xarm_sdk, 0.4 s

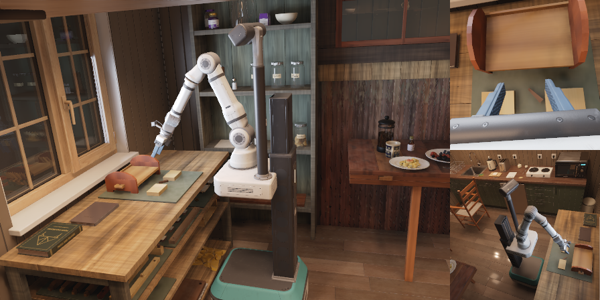R 555 25 189, 50 11 -86, 7 -99 -9, 65. Base. Camera -472 1819 839, 31 -90 -31, -95 -31 -7
arm.set_servo_cartesian([555.2, 24.7, 188.8, -173.9, -30.3, 0.7])
arm.set_gripper_position(499)
base.move(0.0, 0.0, 0.0)

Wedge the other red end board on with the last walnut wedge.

arm.set_servo_cartesian([548.8, 26.9, 149.1, -174.1, -28.3, -16.4])
